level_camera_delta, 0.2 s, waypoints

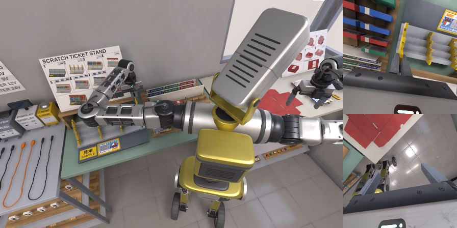R 592 575 549, 0 100 0, 98 0 -20, 110. L -229 656 703, 2 100 -4, -94 1 -34, 6. Base. Camera 852, -2 75 66, 100 3 0

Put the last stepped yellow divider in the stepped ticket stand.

R500501500 L495504498500500501494 B500500500
